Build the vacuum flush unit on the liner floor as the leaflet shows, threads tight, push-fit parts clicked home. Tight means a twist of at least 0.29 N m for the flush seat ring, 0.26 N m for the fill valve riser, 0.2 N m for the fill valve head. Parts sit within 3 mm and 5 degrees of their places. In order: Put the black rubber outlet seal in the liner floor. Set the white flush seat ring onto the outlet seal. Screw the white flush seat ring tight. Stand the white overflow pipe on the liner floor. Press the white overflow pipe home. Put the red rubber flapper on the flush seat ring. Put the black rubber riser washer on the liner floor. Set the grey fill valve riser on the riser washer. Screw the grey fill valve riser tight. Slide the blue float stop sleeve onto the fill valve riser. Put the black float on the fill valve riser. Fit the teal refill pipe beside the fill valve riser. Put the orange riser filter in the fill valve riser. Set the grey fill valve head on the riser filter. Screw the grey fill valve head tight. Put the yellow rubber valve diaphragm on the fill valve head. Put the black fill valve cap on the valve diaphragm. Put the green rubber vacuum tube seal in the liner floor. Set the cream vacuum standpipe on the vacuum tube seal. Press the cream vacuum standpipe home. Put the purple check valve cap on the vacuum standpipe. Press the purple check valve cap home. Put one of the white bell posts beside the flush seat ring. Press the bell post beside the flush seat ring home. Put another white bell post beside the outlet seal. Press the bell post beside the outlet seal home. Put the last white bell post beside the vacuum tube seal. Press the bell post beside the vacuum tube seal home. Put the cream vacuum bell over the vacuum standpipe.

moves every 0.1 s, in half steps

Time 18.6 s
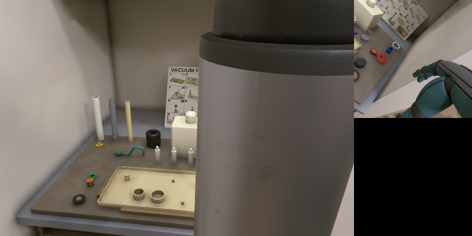C523 R582554355500600500523500597080t513490603i518589604m503590605e545532262

R502500501
Re491500505
Re477498512
Re464498519
Re456498526
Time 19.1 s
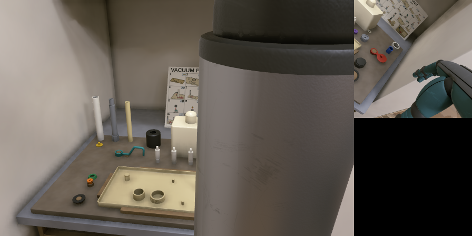C523 R582554355500600500523500597080t513490603i518589604m503590605e543532263

Re453500529
Re460500527
hold
hold
hold
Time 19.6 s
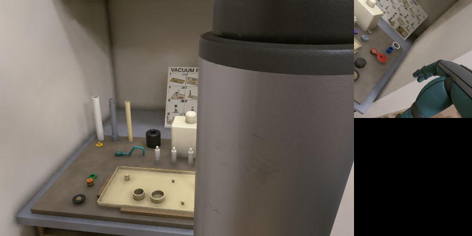C523 R582554355500600500523500597080t513490603i518589604m503590605e536532267

hold
hold
hold
B503507502
B508519506
B514533510
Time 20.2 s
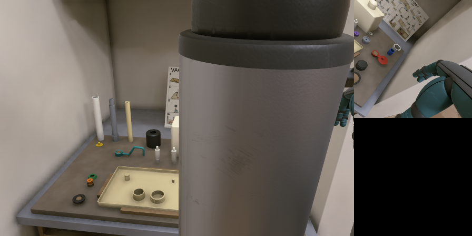C523 R579554356500600500522500597080t513490603i518589604m503590605e533532269

B518545513
B522553515
B524559517
B524560518
B523559517
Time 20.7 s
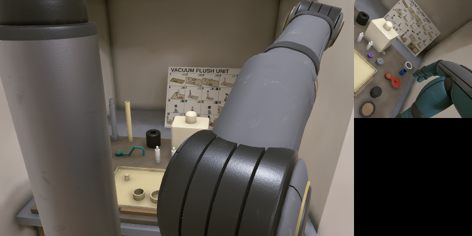C523 R547554376500600500516500599080t513490603i518589604m503590605e510532285

B521553515
B518543513
B513531510
B507517505
hold
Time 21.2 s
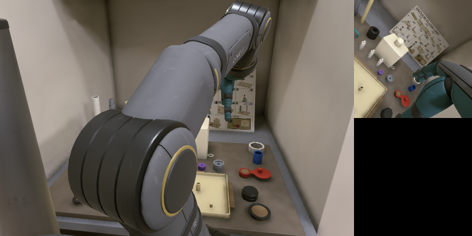C523 R529554387500600500513500599080t513490603i518589604m503590605e493532295

hold
hold
hold
hold
hold
R515526504500488500500t500502501i500498501m500497500
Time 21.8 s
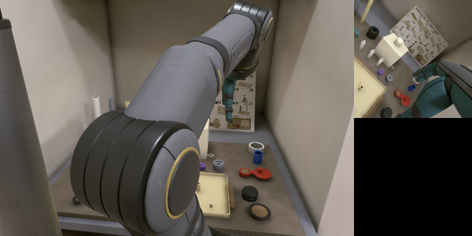C523 R529554386500600500513500599080t513490603i518589604m503590605e493532295

R529554506500476500500t500508501i500492501m500492500
R549596509500462500500t500507502i500493502m500499501
R563628508500452500500t500522503i500486502m500492500
R571652504500442500500t500504500i500497500m500496500
R573664496500434500500t500499499i500500499
